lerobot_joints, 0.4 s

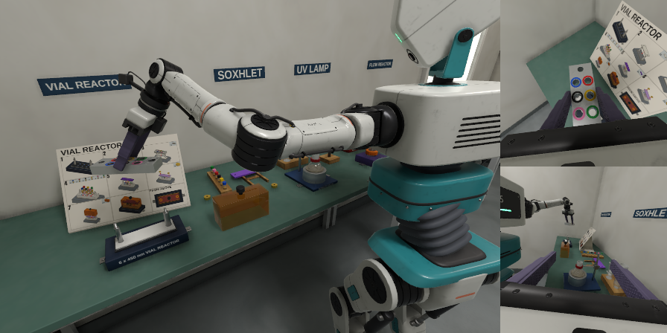R joints 34 38 -16 95 127 -80 117, 449 -101 1085, -8 99 -7, 100 8 2, 128. L joints 81 117 -60 83 -113 85 42, 189 839 1108, 13 58 -81, 98 -21 0, 58. Torso joints 350. Base. Camera -448 614 1331, 90 -17 -41, -20 -98 -5
{"right_j1.pos": 33.9, "right_j2.pos": 38.1, "right_j3.pos": -16.1, "right_j4.pos": 95.2, "right_j5.pos": 126.8, "right_j6.pos": -80.0, "right_j7.pos": 116.7, "right_grip.pos": 100, "left_j1.pos": 80.5, "left_j2.pos": 116.5, "left_j3.pos": -59.9, "left_j4.pos": 83.4, "left_j5.pos": -113.4, "left_j6.pos": 85.5, "left_j7.pos": 42.2, "left_grip.pos": 45, "t1.pos": 350.2, "forward.pos": 0.0, "left.pos": 0.0, "turn_left.pos": 0.0}

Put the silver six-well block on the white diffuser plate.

{"right_j1.pos": 33.6, "right_j2.pos": 38.1, "right_j3.pos": -16.0, "right_j4.pos": 95.0, "right_j5.pos": 126.8, "right_j6.pos": -80.1, "right_j7.pos": 116.3, "right_grip.pos": 100, "left_j1.pos": 80.9, "left_j2.pos": 114.3, "left_j3.pos": -74.5, "left_j4.pos": 86.0, "left_j5.pos": -120.1, "left_j6.pos": 83.0, "left_j7.pos": 67.8, "left_grip.pos": 37, "t1.pos": 352.6, "forward.pos": 0.0, "left.pos": 0.0, "turn_left.pos": 0.0}
